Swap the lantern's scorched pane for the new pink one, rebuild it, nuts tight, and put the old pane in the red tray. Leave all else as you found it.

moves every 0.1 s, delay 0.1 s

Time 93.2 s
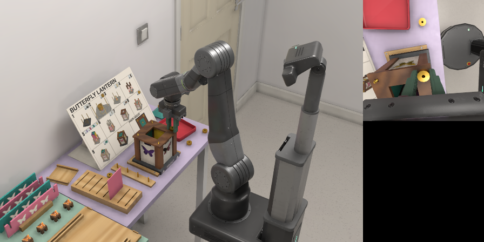C536 R495803657500600500586500450024e530684596

R500500499500442500500
R500500499500443500500
R500500499501443500500
R500500499501442500500
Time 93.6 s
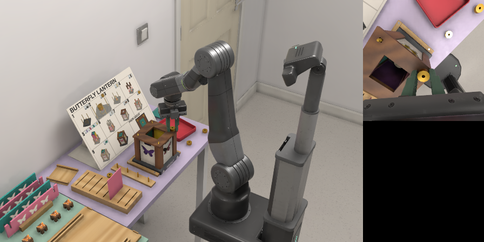C536 R495803657500600500594500535024e531684596

R500499499500442500500
R500499499500442500500
R500499499500442500500
R500499499501442500500
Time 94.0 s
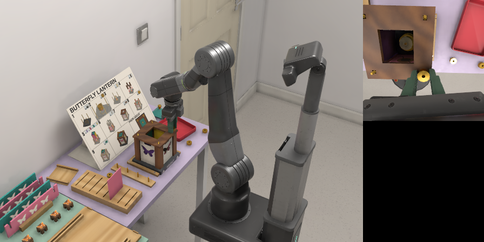C536 R495803657500600500532500595024e531684596

R500499499501442500500
R500499499501442500500
R500499499501442500500
R500499499501442500500
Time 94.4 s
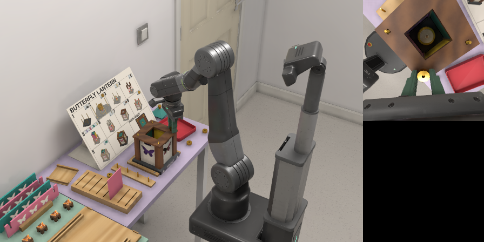C536 R495803657500600500447500585024e531684596

R500499499501442500500
R500499499501442500500
R500499499501442500500
R500499499501443500500
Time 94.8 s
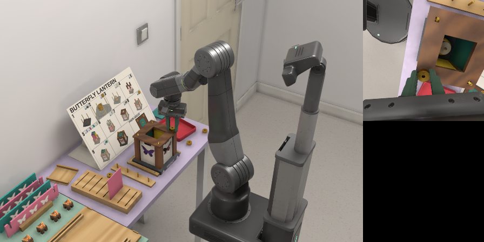C536 R495803657500600500401500512024e531684596

R500499499500447500510
R500499499500467500500
R500499499500488500500
hold
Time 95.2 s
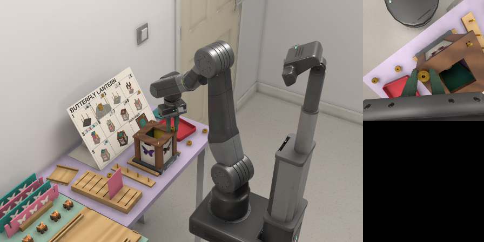C536 R495803657500600500412500452027e531684596

hold
hold
R501500499500504500500
R501500499500525500500
R500500500500547500500
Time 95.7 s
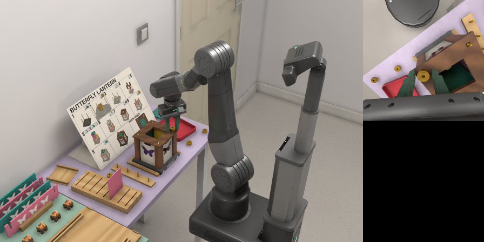C536 R495803657500600500411500454034e531684596

R500500500500556500500
R500499499500557500500
R501499499500558500500
R501500499500558500500
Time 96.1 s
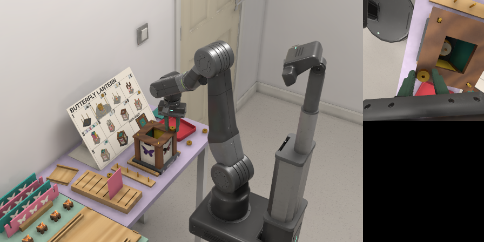C536 R495803657500600500402500519034e531684596

R500500499500558500500
R500500499500558500500
R500499500500558500500
R500499500500558500500
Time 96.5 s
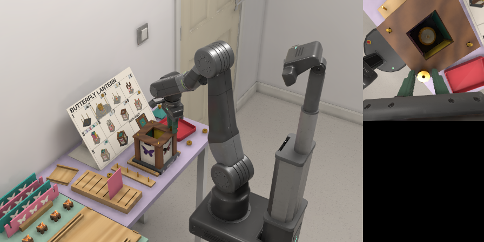C536 R495803657500600500463500593034e531684596

R500500499500558500500
R501500499500557500500
R501499499500557500500
R500499499500558501500
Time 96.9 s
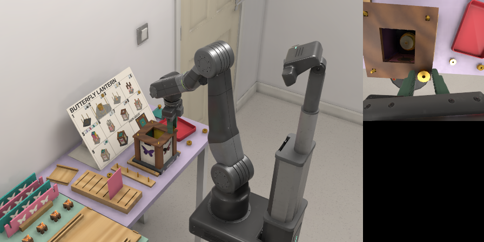C536 R495803657500600500539500592034e531684596

R500500499500558501500
R500500500500558500500
R500500500500558500500
R500499499500558500500
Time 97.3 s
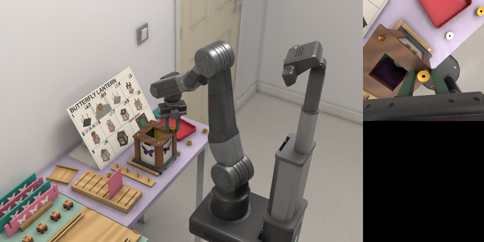C536 R495803657500600500598500518034e531684596

R501499499500558501500
R501499499500557501500
R501500499499557500500
R500500500500558500500
